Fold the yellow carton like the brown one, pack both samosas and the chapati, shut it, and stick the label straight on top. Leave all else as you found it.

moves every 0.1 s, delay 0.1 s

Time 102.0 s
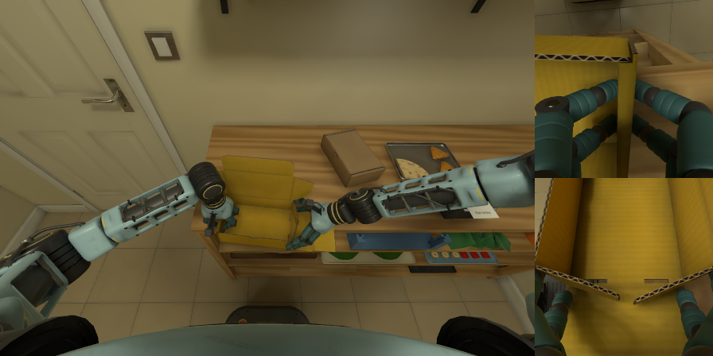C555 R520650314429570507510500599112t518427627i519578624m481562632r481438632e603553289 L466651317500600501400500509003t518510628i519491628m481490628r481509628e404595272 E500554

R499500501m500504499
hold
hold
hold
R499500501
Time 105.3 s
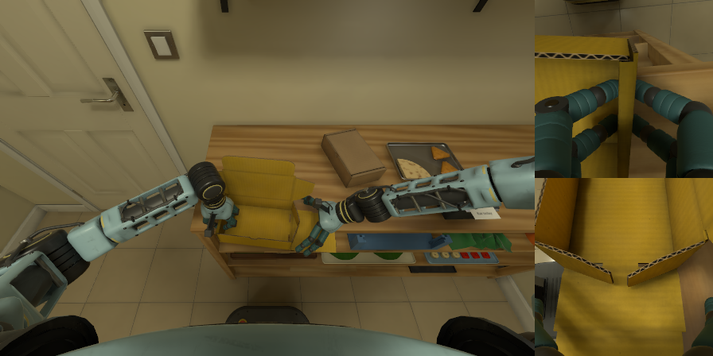C555 R527649314430571506508500600112t518417620i519587618m481583620r481417620e606550286 L466651316500600500400500508003t518511628i519491628m481490628r481509628e405594270 E500554

R506501510500494500500 L504500496500489500500
R505501511500494500500
R503501508500495500500 L500500498
hold
hold
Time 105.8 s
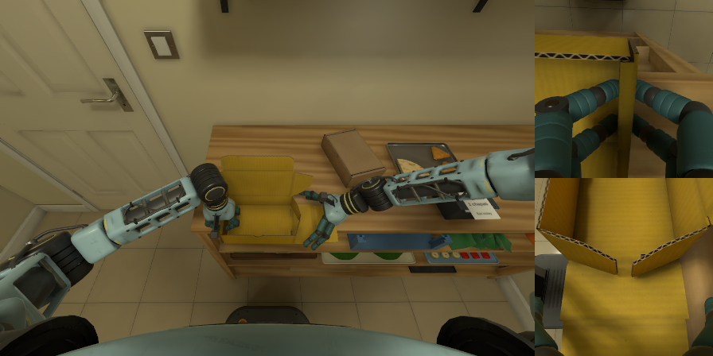C555 R530650318429570499500500600112t518417620i519584620m481583620r481417620e604550288 L468651315500600501400500497003t518511628i519491628m481490628r481509628e406596270 E500554

hold
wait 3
R499500497
L499500498
R500500497
hold
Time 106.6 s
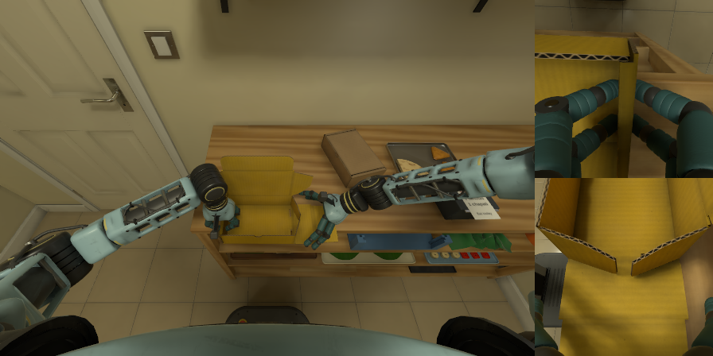C555 R530650318429571499499500600112t518417620i519584620m481583620r481417620e604550288 L468651315500600501400500497003t518510628i519491628m481490628r481509628e405596270 E500554

hold
hold
R502499499500501502500t500501501i500499501m500499501r500501501
R504499498501501504500t500506504i500492505m500492505r500508505 Lt500488495i500519490m500520490r500480490
R506499498501501506500t500505504i500495503m500495504r500505504 Lt500496498i500507497m500507497r500493497
R507500498500500507500t500510506i500491506m500490506r500510506 Lt500501500i500499500m500499500r500501500
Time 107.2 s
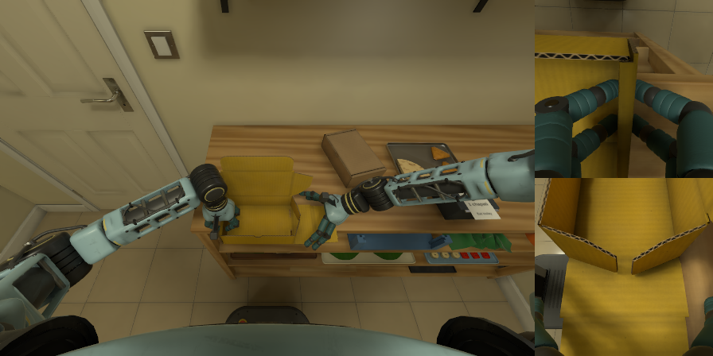C555 R531650317427569500500500600112t518420623i519581622m481580623r481420622e606551286 L468651315500600501400500497004t518511628i519491628m481490628r481510628e405596270 E500554

R506500499500500507500t500506504i500494504m500494504r500506504 Lt500503500i500497500m500497500r500503500
R506500498500500507500t500511506i500489506m500489506r500511506e510516488 L501501499t500505500i500495500m500496500r500505500
R506500499500500507500t500505503i500494503m500495503r500505503 L508502499500501502500t500520502i500480502m500480502r500520502
R506500498500500507500t500505503i500495503m500496503r500505503 L515504498500502505500t500528502i500471502m500471502r500530502
R505500499t500503501i500497502m500496502r500504502 L516507498500503505500i500475502
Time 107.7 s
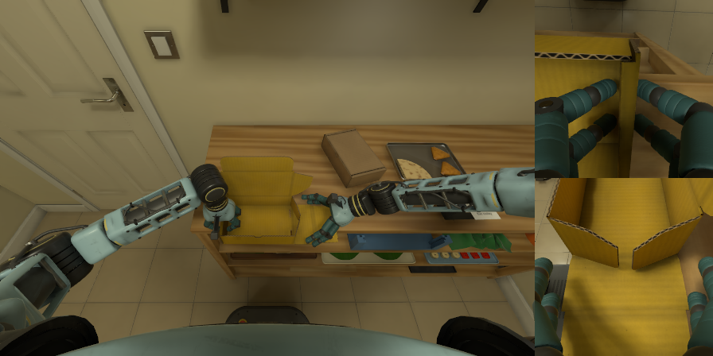C555 R534650317421561500500500600112t518432630i519570628m481569629r481430629e610557281 L469651315498600500400498498030t518525630i519478630m481478630r481522630e408596271 E500554

R503500499500501503500t500505501i500492503m500495502r500510502 L511510499
R500500499i500491502m500494501r500504501 L506512499t500505500i500493500m500493500r500507500
Rt500511500i500491501m500490500r500508500e501505498 L503511499i500496500
R497499499t500505500m500489500r500505500 L501508499
R497499500t500509500i500491500m500491500r500510500
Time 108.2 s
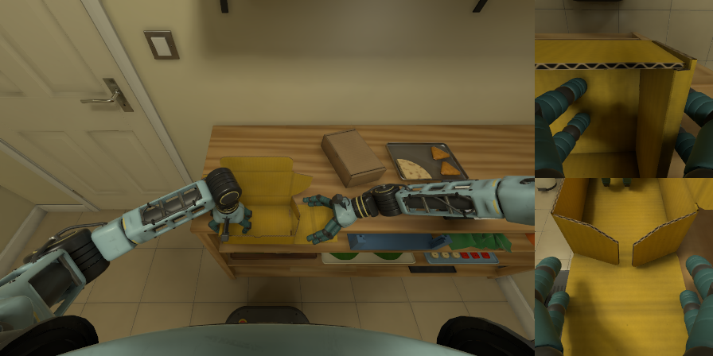C555 R534650317418558500501500600102t518442631i519560631m481560631r481440631e611559280 L473654315495600501400495500066t518543631i519461630m481460631r481543631e412598273 E500554

R498500500t500505500i500489500m500490500r500511500 Li500495501m500496500
R497500500t500510500i500489500m500491500r500512500 L500507499i500494501m500495501
R496500500t500512500i500489500m500489500r500511500 Li500493501
R494500500t500506501i500492501m500491501r500508501 Li500492501m500494501
R493500500t500514500i500479499m500478499r500521499 Li500491501m500493501
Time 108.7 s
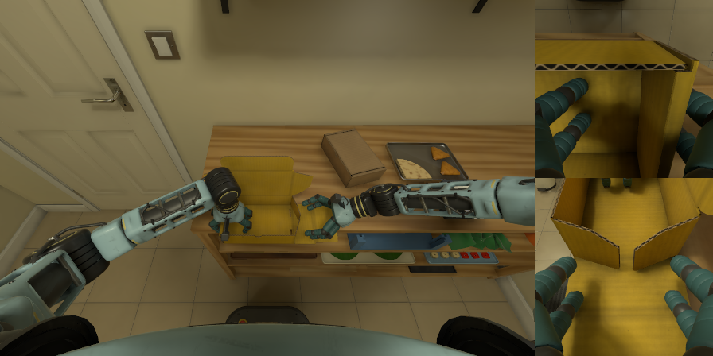C555 R533650318418558501501500600074t518455631i519546631m481545631r481455631e611559281 L473654315497600501400497500066t518543631i519461630m481460631r481543631e411598273 E500554

R491500500t500509500i500492500m500492500r500509500 Li500490501
R488500500t500510499i500490499m500491499r500510499 Li500490501m500492500
R485500500i500495500m500495500r500505500 Li500489501
R477500500t500505500i500495500r500505500 Lm500492500
R470500500t500496500i500505500m500505500r500495500 Li500488500m500492500
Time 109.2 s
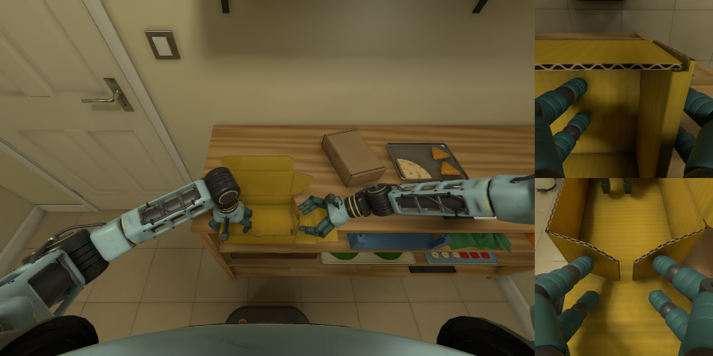C555 R527650318418558500501500600046t518468631i519531631m481530631r481470631e608560283 L473654315497600500400497500066t518543631i519461631m481456631r481543631e411598273 E500554

R467500500t500494500i500507500r500493500 Li500487500
R468500500t500494500i500508500 Li500486500m500496500
R475499500t500485500i500517499m500513500r500487500 Li500485500
R482500500t500490500i500511499m500506500r500494500 Li500485500m500497500
R489500500t500479498i500522498m500516500r500485500 Li500484500m500498500
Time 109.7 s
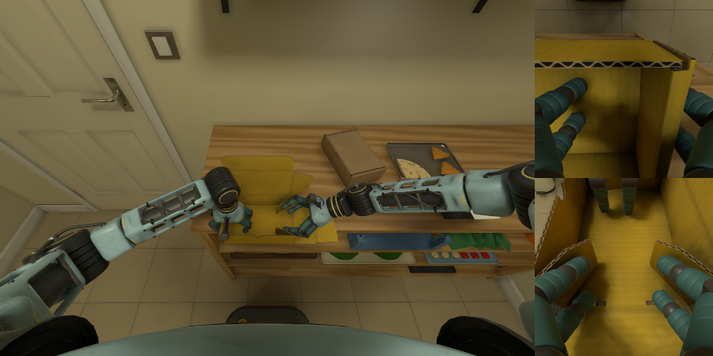C555 R516650318418558500501500600069t518457631i519542631m481540631r481460631e603562288 L473654315497600500400497501067t518543631i519460631m481454631r481543631e412598273 E500554

R493500500t501479497i500523497m500515500r500485500 Li500484500
R496500500t501481497i500521497 Li500483500m500499500
Rt501485497i500517496 Lm500500501
Ri500515496 Li500482499
Rt500498499i500503499m500497500r500504500 Li500481499m500500501
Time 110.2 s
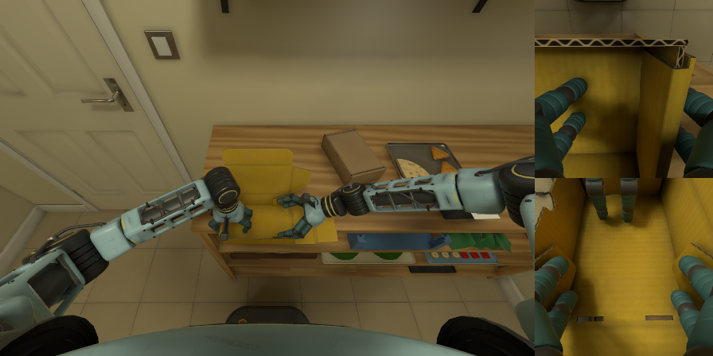C555 R513650318418558500501500600096t518444631i519556631m481556632r481445632e602562288 L473654315497600500400497501067t518543631i519459631m481455631r481543631e411598273 E500554

R499500498t500502500i500497500 Lm500501500
Rt500509500i500490500m500491500r500509500
R501500499t500505501i500491502m500493501r500507501 Li500504500
R503500500t500515500i500476500m500477500r500523500 Li500511500
R505500501t500524498i500463495m500463495r500537495 Li500514500
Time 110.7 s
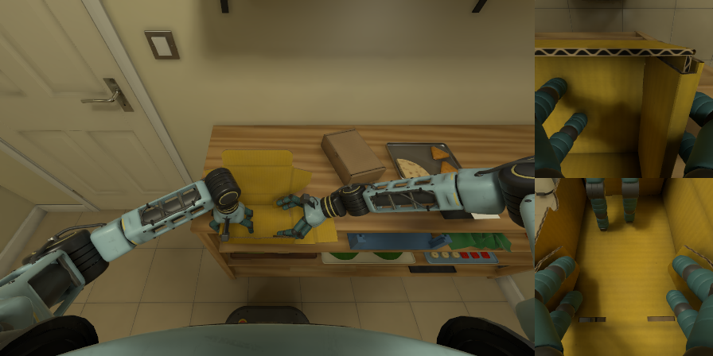C555 R514650318418558500501500600074t518454632i519544632m481544632r481456632e602562288 L474654315497600501400497500081t518543631i519446630m481456630r481543631e411598273 E500554

R505500500t500526497i500463492m500462492r500537492 Li500514500
R506500500t500529492i500465486m500465486r500535486 Li500513500
R507500500t500516495i500483492m500482492r500517492 Li500512501m500499502
R509500500t500504499i500498499m500498499r500502499 Li500510501
R513500500t500489504i500517507m500514505r500486505 Li500509501m500499502
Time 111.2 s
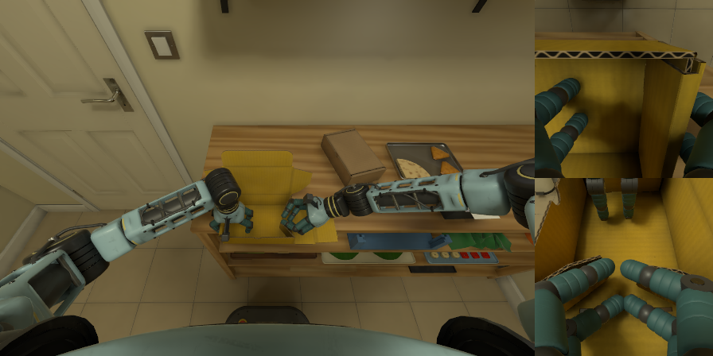C555 R516650318418558501501500600000t518488626i519502621m481506624r481494624e603562287 L474654315497600501400497500071t518543631i519456630m481457631r481543631e411598273 E500554

R524500499t500484505i500526509m500522507r500478507 Li500508501
R536499499t500486504i500523507m500521506r500479506
R546498499 Li500506501
R548496500t500497500m500506501r500494501
R535497500
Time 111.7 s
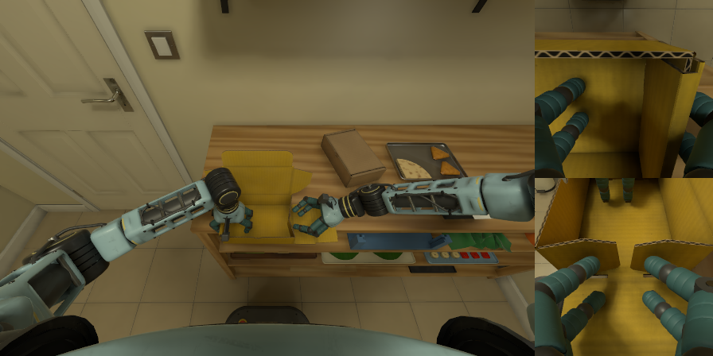C555 R530649318418558501501500600041t518470631i519528631m481528631r481472631e610559281 L474654315498600501400498500068t518543631i519459631m481457632r481543631e411598273 E500554

R518498500 Li500505500
Li500504500m500498500
hold
Li500503501
hold
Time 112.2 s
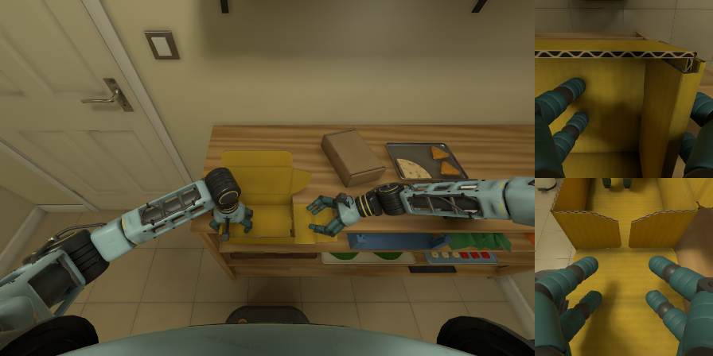C555 R537649318418558501501500600043t518470631i519530631m481529631r481471631e612558279 L474654315497600501400497500068t518543631i519458631m481457631r481543631e411598273 E500554

Li500503501
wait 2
Li500502501
hold
Lm500498500
hold
Li500501501
hold
R502499498504498500500e505503493
R508499493512496500500
R513499489519494501500t500502500i500496500m500496500r500504500
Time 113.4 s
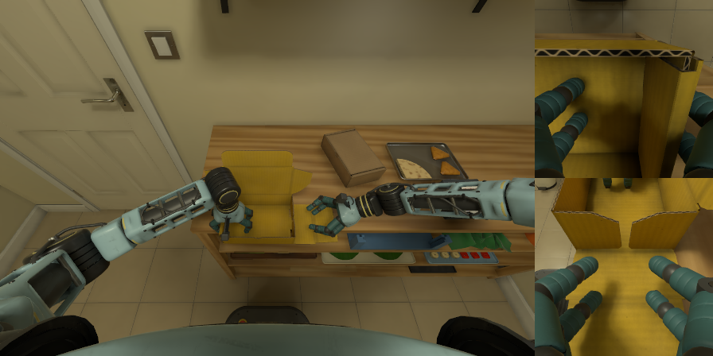C555 R538648317418558502499495600043t518470631i519530631m481529631r481471631e614559277 L474654315497600500400497500069t518543631i519458631m481457631r481543631e411598273 E500554

R516499486522493501500t500506499i500491498m500491498r500509498
R517499485523493501500t500502500i500497500m500497500r500503500 Li500501501
R518499485523493500500i500502500m500502500r500498500
R517499485523493500500i500503501m500504501 Li500500501
R517500485523493500500r500498501 Lm500499500
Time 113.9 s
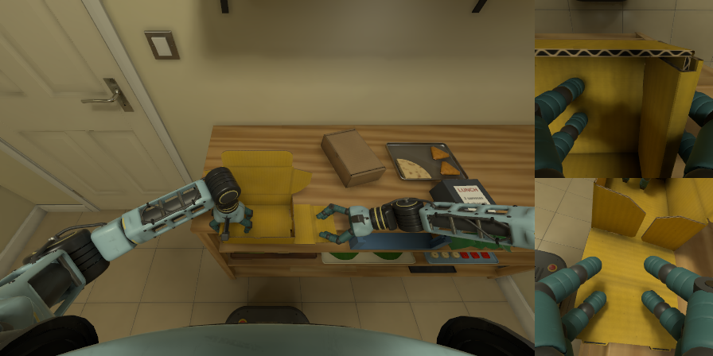C555 R545648311417554512489462592038t518473631i519527631m481527631r481473631e621561264 L473654315497600500400497500069t518543631i519458631m481457631r481543631e411598273 E500554

R517500485523493501500m500500501
R517499484524493501500 Li500500501
R517499484524493501500t500502500i500496499m500496499r500504499 Li500499502m500499501
R517499485524493500500t500506499i500490498m500491498r500509498
R517500485523493500500t500502500i500497499m500496499r500504499
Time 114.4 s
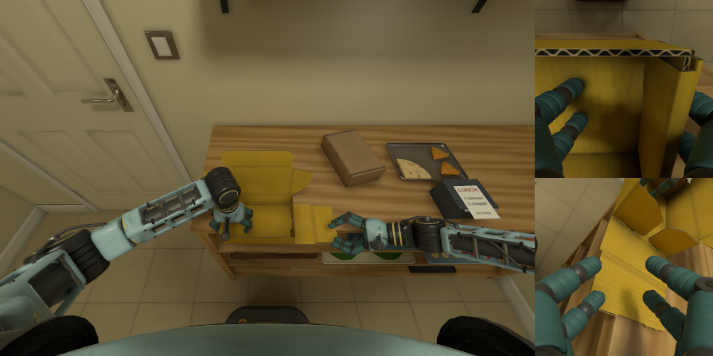C555 R552648305415547522481433572033t518475631i519524630m481524631r481476631e625562253 L473654315497600500400497500069t518543631i519458631m481457631r481543631e411598273 E500554

R517501486523493500500i500502501m500502501r500498501
R516506486523493500500t500498501i500504501m500504501r500496501
R513512488524493501500
R510522490524493501500 Li500498501m500499500
R507534492524493500500 Lm500500499
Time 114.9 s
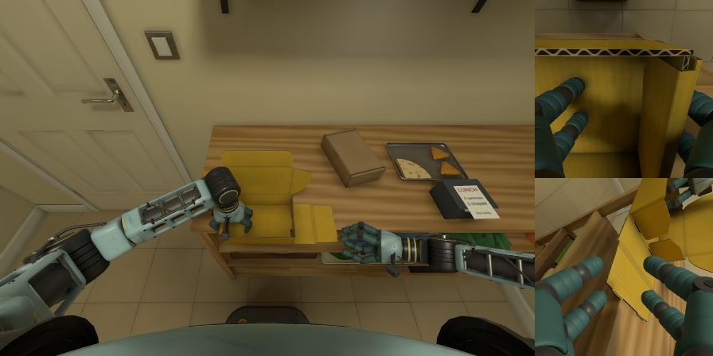C555 R559652299411536528476411539034t518474631i519525631m481525631r481475631e625564250 L473654316497600500400497500069t518543631i519458632m481457632r481543631e411598273 E500554

R504544494523493500500
R502550495523493500500
R496544498520494500500
R486531502514496499500 Li500497500
R479515506
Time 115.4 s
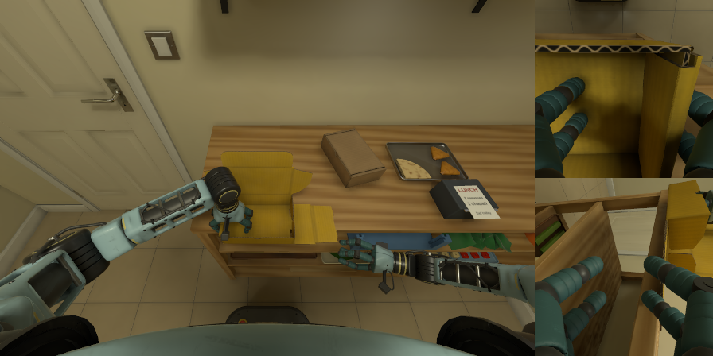C555 R559669298408527529475404511034t518474631i519525631m481525631r481475631e616582257 L473654315497600500400497500069t518543631i519458631m481457631r481543631e411598273 E500554

R478501507503500499500
R484487506500497498500
R493473504499491497500 Li500497501m500501501
R499463503499485494500
R499459504499481493500
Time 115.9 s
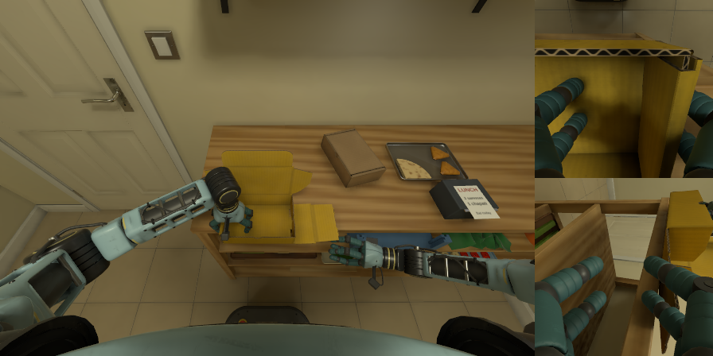C555 R553661300407531519469405506034t518474631i519525631m481525631r481475631e618577258 L473654315497600500400497500069t518543631i519458631m481456631r481543631e411598273 E500554

R496458504499479491500t500501500r500501500
R491458504499479491500 Li500496501
R486460505499482490500t500501500i500499500m500499500
R480463509500486490500e503476509
R475467514500491491500t500503499i500497499m500496499r500504499e500480512
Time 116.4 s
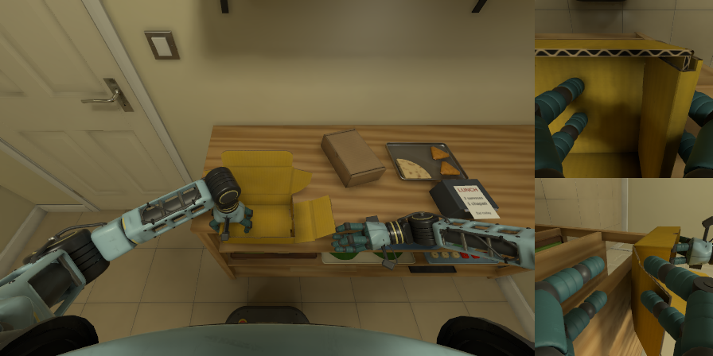C555 R549646302410543496457410498033t518475631i519525631m481523631r481475631e622564260 L473654315497600500400497500069t518543631i519458631m481456631r481543631e411598273 E500554

R472472519500495491500t500501500i500499500m500501500r500501500 Li500496501
R470477521500498491500t500502500i500497500m500497500r500503500
R468481523501501491500t500500501i500499501m500502501r500500501
R466484523501504491500t500502500i500497500m500498500r500503500
R463488521501507491500t500501500i500500501m500503501r500500501 Li500495501m500502500
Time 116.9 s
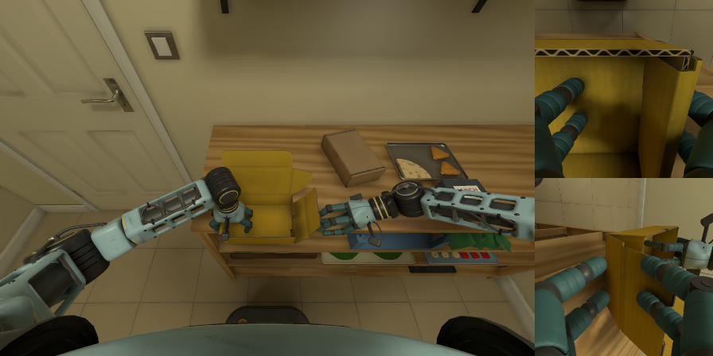C555 R537637311417555494445417496028t518478631i519522631m481520631r481478631e620559267 L473654315497600500400497500069t518543631i519457631m481456631r481543631e411598273 E500554

R465492517501508492500i500501500r500499500
R469498510i500501500m500504501r500499500
R474502504500503497500t500503499i500496499m500497499r500505498 Lm500502501
R477506501t500508498i500488497m500488497r500513497
R480508500500500496500t500513495i500480492m500480492r500521492
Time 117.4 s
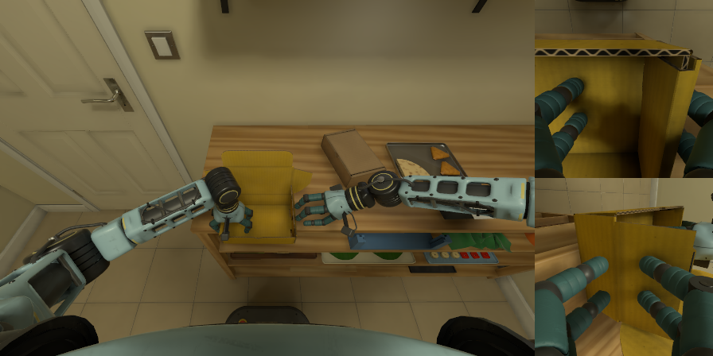C555 R524636315421561500439421500020t518481630i519517630m481517630r481482630e615557276 L473654315497600500400497500069t518543631i519457631m481456631r481543631e411598273 E500554

R484509499500500491500t500515495i500478491m500478491r500522491
R489508500500500489500t500495502i500509504m500510504r500492503
R493505500i500517507m500516507 Li500494501m500502500
R495504500500500496500t500489504i500516506m500514506
Rt500496501i500513504m500512504r500490503
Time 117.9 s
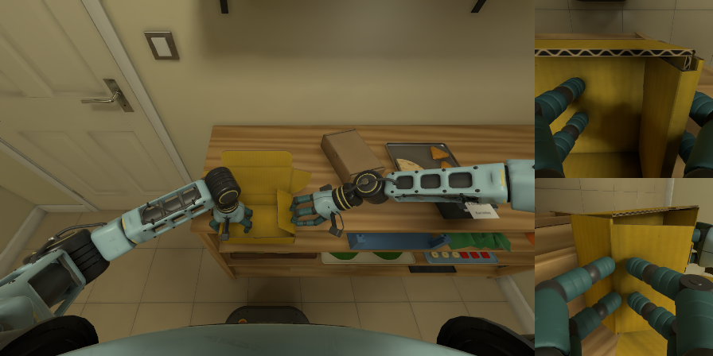C555 R520638315428569500431428500016t518482631i519514630m481515630r481489628e609552283 L473654316497600500400497500069t518543631i519458631m481457631r481543631e411598273 E500554

Ri500510502m500509502r500488503
Ri500508502r500486504 Li500493500
R496503499500500499500m500505501r500485505
R494505499499500492500m500503501r500483505 Li500493500
R493507499499500485500i500502500m500499499r500489504
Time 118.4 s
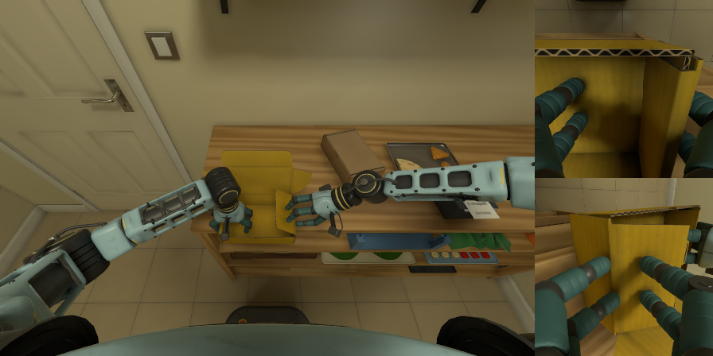C555 R520638316431572501428431500024t518481631i519522631m481524632r481489628e608550285 L473654316497600500400497500068t518543631i519458631m481457631r481543631e411598273 E500554

R492509499499499480500t500504499i500493498m500491497r500499502e453457535 Li500492500
R492510499499499477500t500509497i500484495m500482494r500506499e453465530
R492510499499500477500t500515494i500473489m500474490r500515495e455474524
R492510499499500477500t500514494i500474488m500477489r500515494e454481521 Li500491501
R491509499499500477500t500505498i500489495m500491496r500507499e452483519
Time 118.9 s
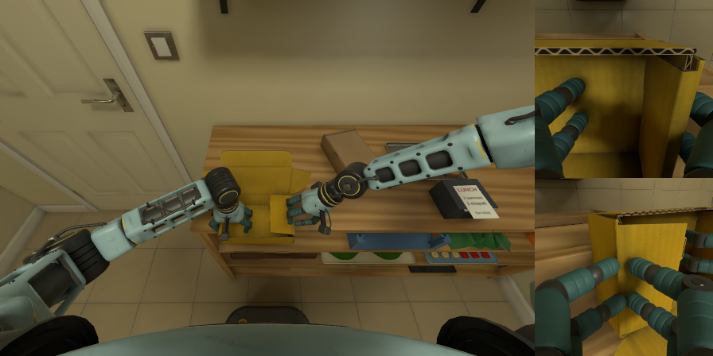C555 R519640315454589501411454500000t518492627i519505625m481507627r481496624e590534295 L473654316497600500400497500068t518543631i519458631m481457631r481543631e410598273 E500554

R490510499499499476500t500499501i500499501m500497499r500502501e450486517 Lm500501500
R490512499500499476500t500497502i500503502m500500501r500498503e450494515 Li500490500
R489515499499499477500t500492503i500511504m500508503r500490505e453504514
R489518500499500478500t500489503i500517506m500513505r500485506 Lm500499500
R489522500498500480500t500490503i500520507m500516506r500483507e445507510 Li500490500
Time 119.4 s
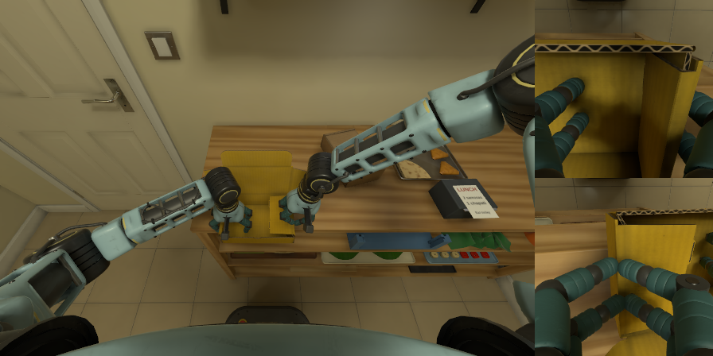C555 R518640316487599502401487500002t518484630i519502623m481506624r481493624e572528301 L473654316497600500400497500069t518543631i519457631m481458631r481543631e411598274 E500554

R491528500498500486500i500524509m500520508r500481508e451511508
R499501503500500502500t500500501i500527511m500522510r500482510e505502500 L498501503500500500500
R501500503499500507500t500502500i500532512m500526512r500480511
Ri500536512m500528511r500478511
Ri500530507m500521506r500479508 L501501501500500501500i500498500
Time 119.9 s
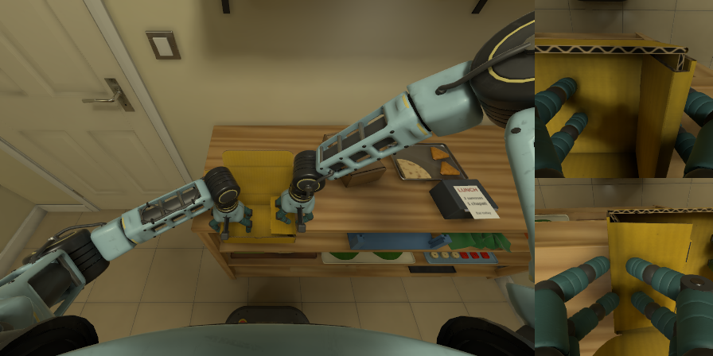C555 R518639316492600502400492500019t518481631i519516630m481520632r481478632e570526300 L473654316498600500400498500077t518543631i519449631m481457631r481543631e412598273 E500554

Ri500526505r500498501 Li500501500
Ri500521503m500511502r500508497 Li500503500
Ri500512501m500507501r500510496 Li500504500
Ri500488498m500506501 Li500505500
Ri500481497m500505501 Li500506500
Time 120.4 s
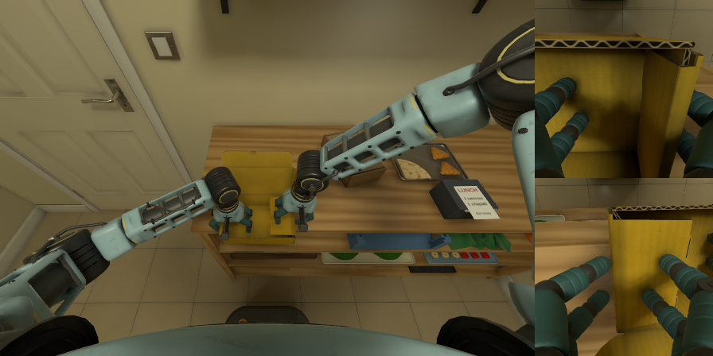C555 R518639316490599503401490500036t518481631i519533634m481525633r481480631e571526300 L473655316497600500400497500075t518543631i519452631m481457631r481543631e412598273 E500554

R500506499i500482497m500505501 Li500506500
Ri500487498m500504501 Li500506500
Ri500488498m500503501 Li500505501
Ri500487497m500503501 Li500504501
R502506499500500500500t500499500r500499500 L500502499i500504501
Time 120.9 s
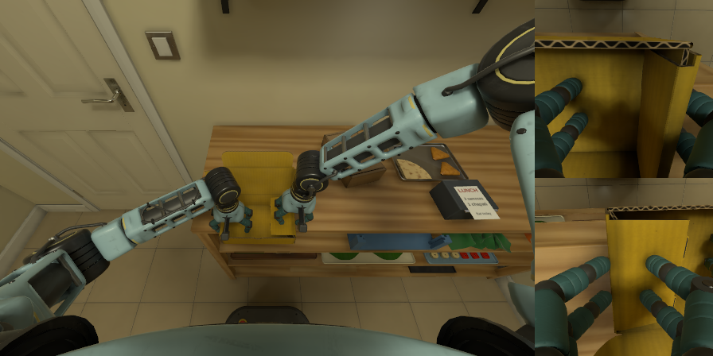C555 R518639316490599502401490501029t518481631i519526632m481523632r481480631e571526300 L473655316497600500400497500071t518543631i519456631m481457631r481543631e412598273 E500554

R503506499499500506500t500498500i500487497e518512500 L501505498500500502500
R505507498499499513500t500499500i500488497m500502500e538521497 L502507497500500504500
R506507498499499519500i500489497e553530492 L502508497
R506507498499499522500t500502500i500495499m500497499r500502500e557536487 L501508497
R506506498499499522500t500505499i500495499m500489497r500508498e558540481 Li500503501
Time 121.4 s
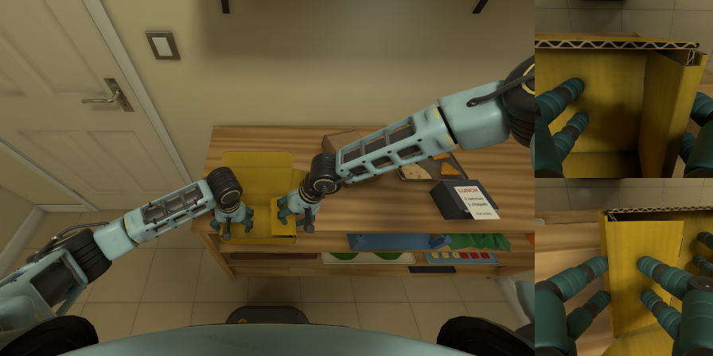C555 R518641315467594500406467500023t518479631i519519630m481523632r481479631e586534297 L474655315497600500400497499068t518543631i519459631m481459631r481543631e412598273 E500554

R505506498499500522500t500510497i500490497m500483494r500515495e555543476 Li500502501
R504505498500500523500t500512495i500484494m500480492r500519492e551547471 Li500501501
R503504498500500523500t500506498i500493498m500492497r500510497e544549467 Li500500501m500497500
R503502499500500523500t500499501i500503501m500503502r500500501 Lm500495500
R503499499500500523500i500504502r500499501 Li500498501
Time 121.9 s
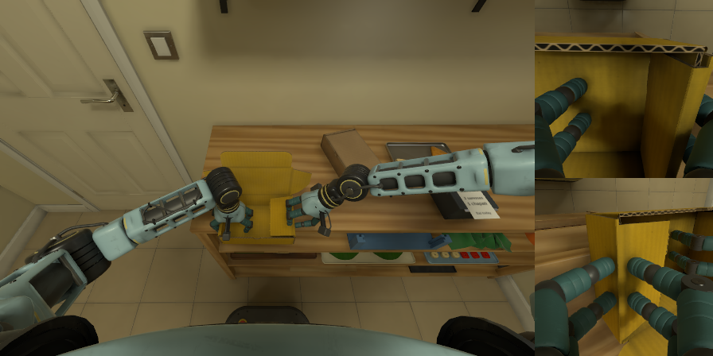C555 R519641315440580499420440500011t518484630i519511628m481512628r481484630e606553285 L474654315497600500400497499066t518543631i519460631m481460631r481543631e411598273 E500554

R504497499500500523500t500502500i500498500m500498500r500505499 Li500497501m500494500
R505496499500500522500m500496499 Li500497502m500494501
R504497500501500515500i500496499 Li500497502m500494501
R502498500501501508500t500505499i500496500m500495499r500507498 Li500497502m500494501
Ri500497500r500506498 Li500496501
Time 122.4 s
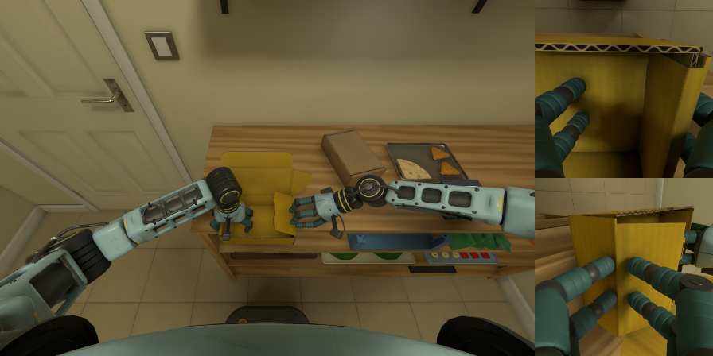C555 R521640315422562500438422500008t518485630i519509629m481510629r481485630e614565274 L474655316497600500400497499068t518543631i519459631m481458631r481543631e412598273 E500554

Rt500502499i500499500m500499500r500504499 Li500496501m500494500
Rt500501500i500501501m500501501r500502500
Ri500502501m500503501r500501500 Li500496501
Rt500500501i500503501m500503501 Li500495501
Rm500503501r500500501 Lm500494500
R498501500500499497500i500501500m500501500
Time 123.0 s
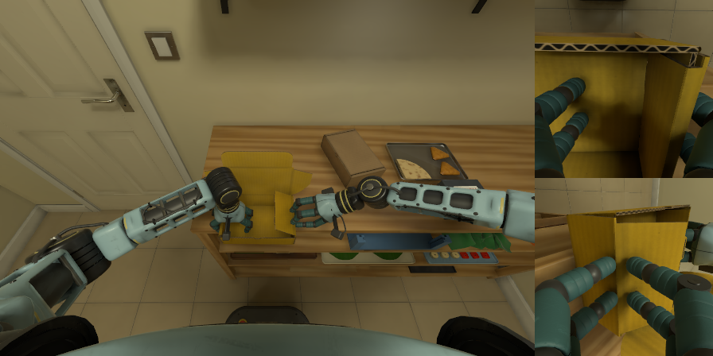C555 R521640315421562500438421501009t518485631i519511630m481511630r481486630e614565274 L474655316497600500400497499068t518543631i519459631m481457631r481543631e412598273 E500554

R498502500500499492500i500499500m500498500r500501500 Li500494501
R497504499500500487500t500498500i500501500m500500499r500498500
R495507499500500484500i500500499r500499500
R494508500500500482500r500498500
R495509500499500480500t500496500i500503500m500503500r500496500e477478529 Li500493501
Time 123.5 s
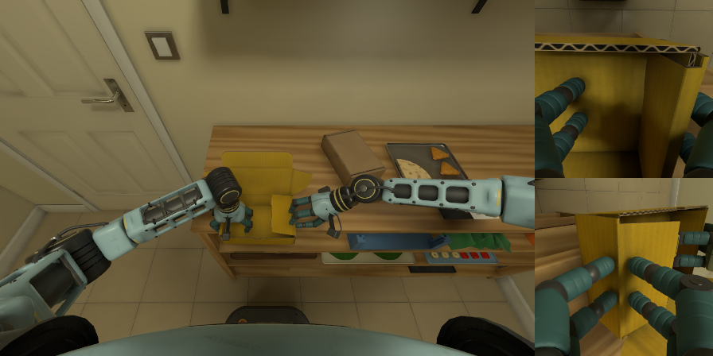C555 R520641315433574500426433500012t518484631i519512629m481512629r481485630e611558281 L474655316497600500400497499068t518543631i519458631m481456631r481543631e412598273 E500554

R496507500500500483500t500496500i500504501m500504501r500495500e480482523
R498506500500500489500t500496499i500504501m500504501r500495500e488491513 Lm500496500
Rt500498500i500503501m500503501
R501503500t500501500i500502501r500499500
Rr500502500 Li500493500m500498499
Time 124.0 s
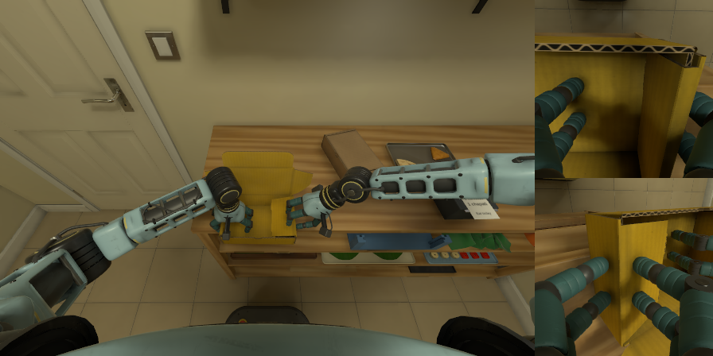C555 R520643315445583500417445500020t518479631i519516629m481516629r481479630e606553286 L474654316497600500400497499069t518543631i519457631m481455631r481543631e412598273 E500554

hold
Lm500500499
Lm500501500
R500503499500500497500i500503501m500503501r500499500 Li500492501m500502500
R499504499500500491500t500499500i500505502m500505502r500499501e490497509 Lm500503500
R498505499499500485500i500502501m500503501e483498514 Lm500503501
